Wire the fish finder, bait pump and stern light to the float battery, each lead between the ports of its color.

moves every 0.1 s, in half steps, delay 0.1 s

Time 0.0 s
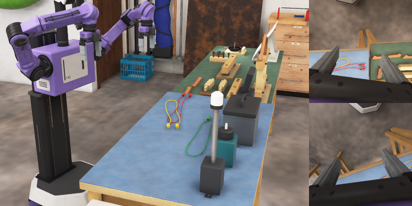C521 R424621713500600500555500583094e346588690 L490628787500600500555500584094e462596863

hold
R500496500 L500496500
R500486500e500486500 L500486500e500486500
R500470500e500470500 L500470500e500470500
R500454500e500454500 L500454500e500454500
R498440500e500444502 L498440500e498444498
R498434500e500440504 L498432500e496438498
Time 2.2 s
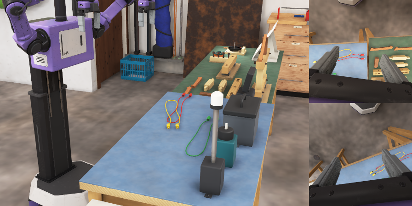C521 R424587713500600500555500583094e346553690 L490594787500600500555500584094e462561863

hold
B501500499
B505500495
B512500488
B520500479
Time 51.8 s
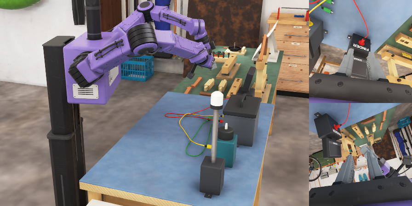C521 R558628690523555580408487536031e495577586 L575636721543590495511500599032e490575780

R491614511443468509500e555596557
R513608489441484505500e544590554
R528600472444496501500e534584549
R539588463448504500500e524574546
R542576459454510498500e519568542
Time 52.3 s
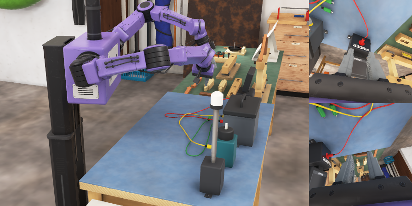C521 R557649692505581559403491521031e503592595 L575635721543590495511500599032e490575780

R538562459462514497500e513554533
R531546464470514497500e508542525
R522532474478512496500e505530516
R513518483
hold
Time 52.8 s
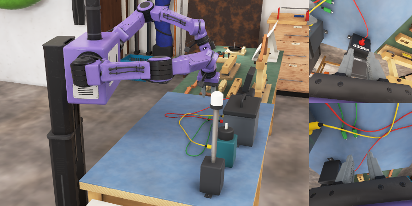C521 R565661685510593535405498530031e506603601 L575635721543590495511500599032e490575780

hold
hold
R505528516500498500495
R509556531
R514580543
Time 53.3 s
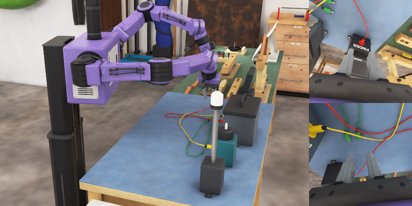C521 R566666686511594533405500531026e506606604 L575635721543590495511500599032e490575780

R516586546498498500500
R516588546e494558570
R513588539500496500500
R510580527
R505568510
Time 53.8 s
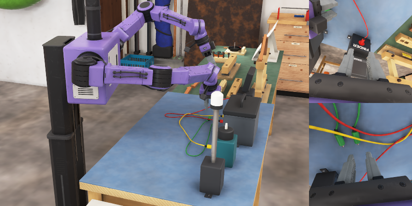C521 R569682694510594532404500529026e506615616 L575636721543590495511500599032e490575780

R495546484
R489524459
R483508442
R481500438
R484502454
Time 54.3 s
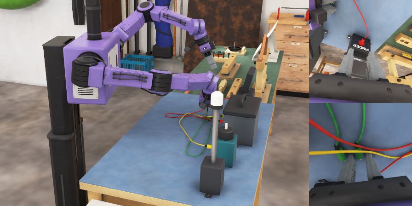C521 R568689688510594533404500529026e505619613 L575635721543590495511501599032e490575780

hold
R497502492
hold
hold
R500502500500500500474
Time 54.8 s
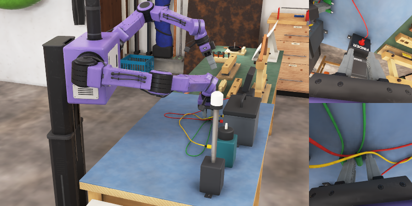C521 R566689684510594533404500529026e505617606 L575636721543590495511501599032e490575780

hold
hold
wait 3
R509496533e500510542
R520488568e493514582
R530470599512500497500
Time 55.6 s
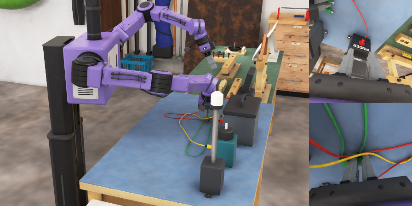C521 R567689686510594533404500529013e505618611 L575635720543590495511500599032e490575780

R531452607525500492500
R527418591539502487500
R519388564550502484500
R513366535550500484500e510480429
R507364517541500485500e508478426
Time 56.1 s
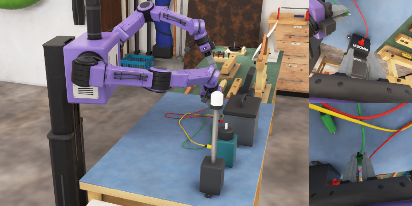C521 R572676704516584551404500530013e505617615 L575636721543590495511501599032e490575780

R503400508527500490500e504486450
R500444504514500495500e502488472
L500500502
hold
hold
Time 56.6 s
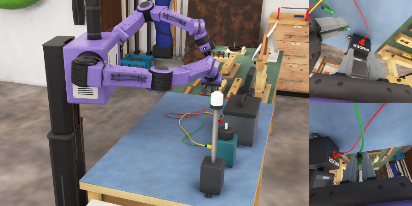C521 R573660705520575564404500529013e506615608 L575635721543590495511501599032e490575780

hold
R489490459496512502500
R477482418494526501500
R468482379492536503500e483442370
R459492362492540505500e471446367
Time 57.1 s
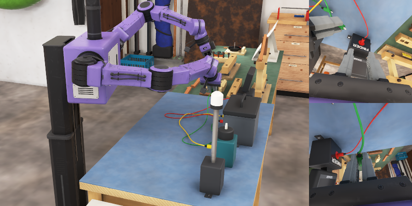C521 R571658698525576560407501537013e505609596 L575636721543590495511501599032e490575780

R458502358491540507500e460452374
R458508358491542507500e454456384
R460510360491542507500
R460512358491542507500
R458514356493542507500e437468408
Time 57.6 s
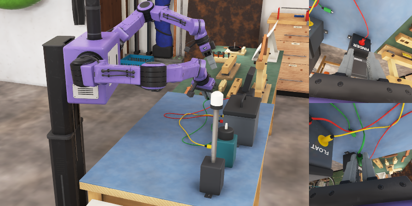C521 R563659670537580547422500562013e496600573 L575635721543590495511501599032e490575780

R458514356493542507500e431480410
R458516356493542509500e429490416
R460516358493542509500e424496419
R458518358493542509500
R458518358493542509500
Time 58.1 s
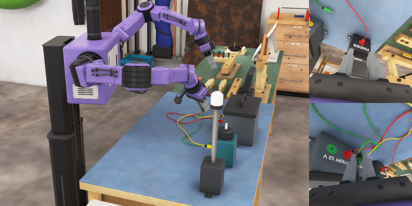C521 R555662641545584532443499582013e481597555 L575635721543590495511501599032e490575780

R458518356493542509500
R458518356495542510500e409510440
R458520356495542510500e408520446
R458520356495542510500e404526450
R460522356497542512500
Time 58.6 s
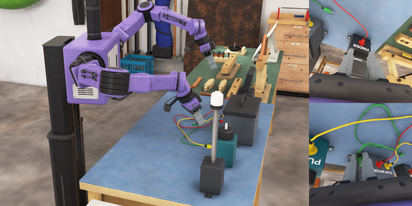C521 R547665615546587517466499594013e467598545 L575636721543590495511501599032e490575780

R458522356497542512500
R460522356497542512500
R460522358497542510500
R460524358499542510500
R460524358499542510500
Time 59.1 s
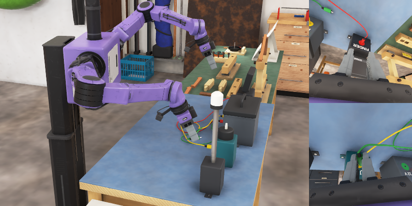C521 R538670583542591502498499600013e444605537 L575635721543590495511501599032e490575780

R462524358501542510500
R466526359499540510500
R476528359501538510500
R485530370501534508500
R494522405499524506500
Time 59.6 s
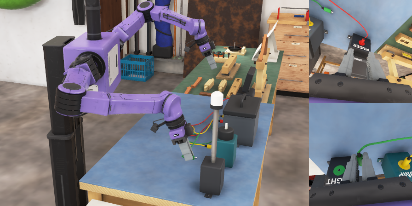C521 R531675555535593492526499597013e433610536 L575635721543590495511501599032e490575780

hold
hold
R500500498500502500500
hold
hold
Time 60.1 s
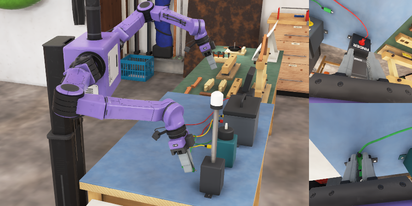C521 R531678545532594489534500594013e432610536 L575635721543590495511500599032e490575780

R507500489
R514500477
R524498474
R528498480
R531498485
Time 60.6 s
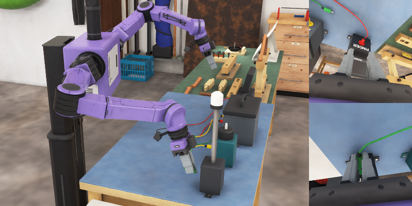C521 R534678542532594489534499594013e435609536 L575635721543590495511500599032e490575780

R531500489
R529500488
R531500489
R531500489
R525500490498502496500
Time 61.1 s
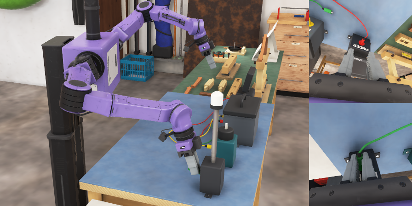C521 R537677541531595490534499594013e440606537 L574635721543590495511501599032e490575780

R510500495 L506504499
R502500498
R500500500
hold
R502500500 L502500498
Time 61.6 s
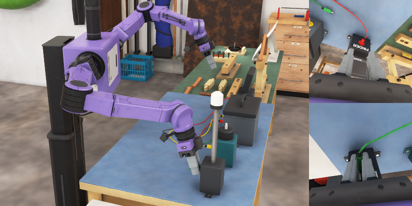C521 R537678541531594489534500594013e439607537 L575635721543590495511500599032e490575780

hold
hold
hold
R500500500
R498500502
hold
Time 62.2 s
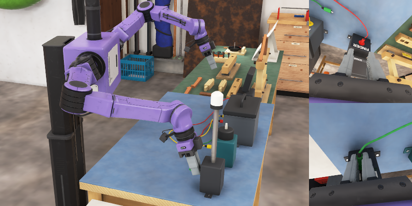C521 R537678541532594489534500594013e439607537 L575635721543590495511500599032e490575780

hold
hold
R498500502500500500519
hold
hold
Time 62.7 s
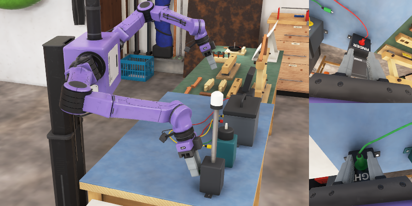C521 R537678541532594489534500594032e438607537 L575635721543590495511500599032e490575780

hold
R496496500 L500502496500496500500
R481474506 L500514472500480500500
R465448513500498500500 L503528446502460502500
R452426524500488500500 L502544426502444504500
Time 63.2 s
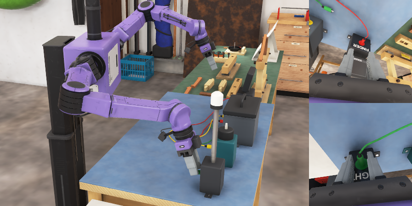C521 R535674542532594489534500594032e435608536 L575637717543590499502500600032e493572776

R447420532500474500500 L501556420500436504500e560464383
R452416540500464500500 L501566422500434504500e558480378
R460420545500462502500 L500570426498436504500
R475440536500470502500 L500574430498436504500
L500576432498436504500
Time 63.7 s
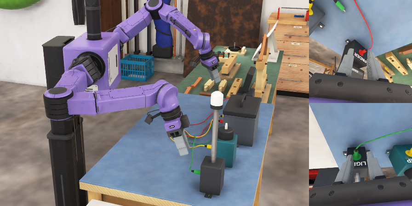C521 R526659548534594495516500599032e425612537 L576649703537592516462500593032e502568756

L498578432498434504500e542530379
L498578430496434504500e540544387
L498580434496434504500e535556393
L497582436496436502500e529566396
L497584440496436502500e524576402
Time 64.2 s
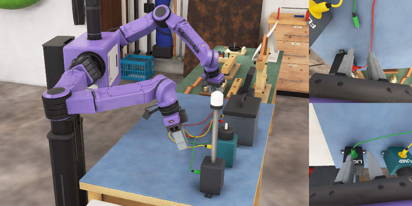C521 R525657550534594496511500599032e424612537 L575666688522593529421499562032e512576726

L497582442496440502500e517582413
L498558458496456500500
L498532476
R498498502
hold
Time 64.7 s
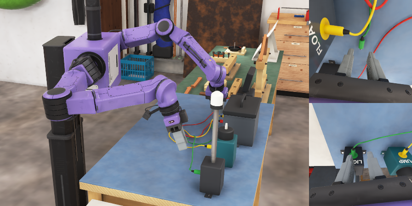C521 R525657550534594497511500599032e424613537 L575677680513594533407500537032e515587715

hold
hold
L502528502500494502488
L502554504498488502500
L499568506498488502500
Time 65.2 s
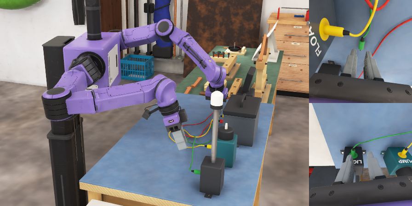C521 R525657550534594496511500599032e424613537 L575681680511594532406499535020e515590714

L502560504498492500500
L500542502
L500524500
L500510500
L500504500
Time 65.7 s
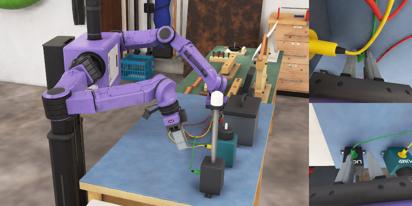C521 R525657550534594496511500599032e424613537 L575689681510594532405500531020e516595712

hold
L500500500500500500480
hold
hold
hold
hold
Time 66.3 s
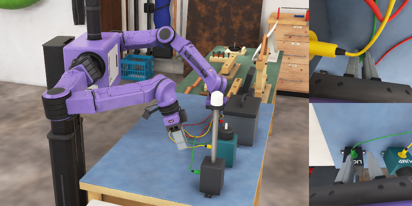C521 R525657550534594496511500599032e424613537 L575689681510594532405500531013e516595712

L500500502
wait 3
L508496529e504492522
L517488558502500498500e507484539
L527470583512500495500e505476539
L531450591525500492500
L526418576539500487500
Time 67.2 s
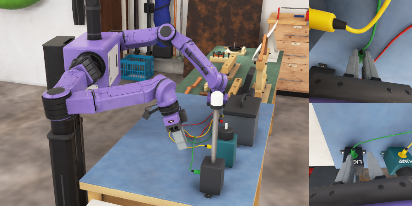C521 R525657550534594496511500599032e424613537 L579686692512592537405500531013e517592718

L517388556550500484500
L509368531550500484500e471444457
L505366516541500487500e471448463
L501402508527500492500e480464476
L501446506
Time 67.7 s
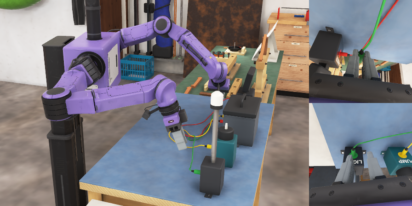C521 R525657550534594497511500599032e424613537 L581662699520576561405500532013e512581712

hold
hold
L500498498
R500500500
L493492485498512500500
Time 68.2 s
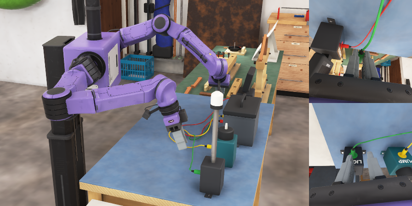C521 R525657550534594496511500599032e424613537 L581660699521575563405499532013e511581711

L483484460492532501500
L471480433488554505500e478442524
L461488412485566509500e480446528
L456500402487570511500e486460527
L454512398487570511500e492474523
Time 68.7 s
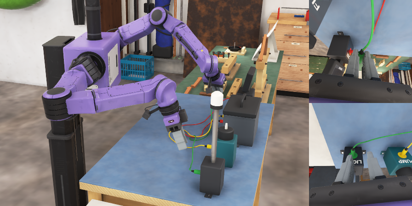C521 R525657550534594496511500599032e424613537 L576658687537580548421500561013e508572715

L457520396487572513500e498488520
L457524396489572513500e502498520
L457526396491572515500e509510517
L458530398491570515500e515520513
L461532396493570515500e519530508
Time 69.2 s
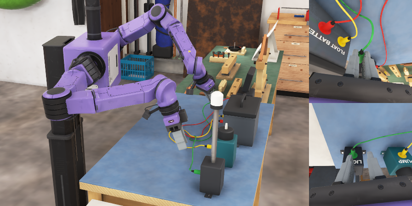C521 R525657550534594496511500599032e424613537 L568662668546586523456499590013e508571717

L465536397495570516500e524542504
L468540397497572516500
L474544400498572518500
L488550403499570516500
L508558408501566516500
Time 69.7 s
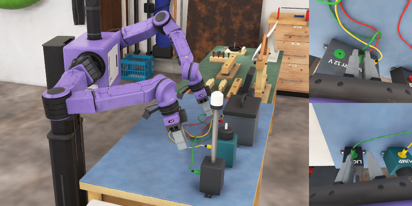C521 R525657550534594496511500599032e424613537 L561670646540591498506499600013e512579717

L518552429501552512500e520588476
L518536457499532508500
hold
hold
hold
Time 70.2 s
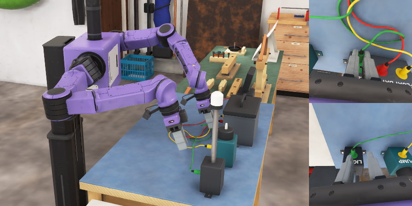C521 R525657550534594496511500599032e424613537 L564678635532594488533500594013e516593713

hold
L514502505502500500500
L525504508
L534502507
L534500501
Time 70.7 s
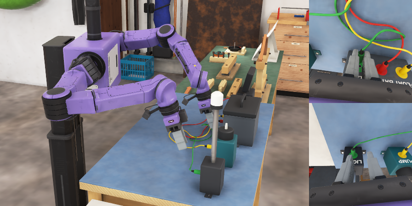C521 R525657550534594496511500599032e424613537 L566678636532594489533500594013e516594713

L533498493
L531500489
L529500488
L531500489
hold
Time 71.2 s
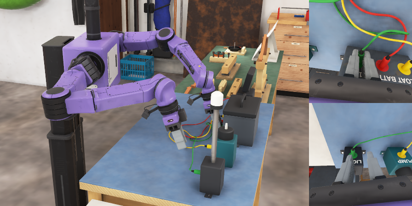C521 R524656551534594496511500599032e424613537 L570678635531595490533500594013e516598710

hold
L510500497
L502500500
L500500500
hold
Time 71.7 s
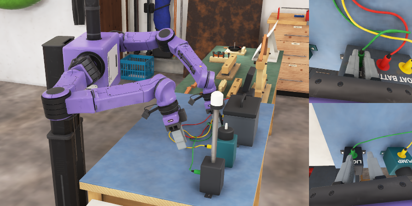C521 R525657550534594496511500599032e424613537 L571678635531594489534500594013e516598710

hold
hold
L500500500
L498500500
hold
hold
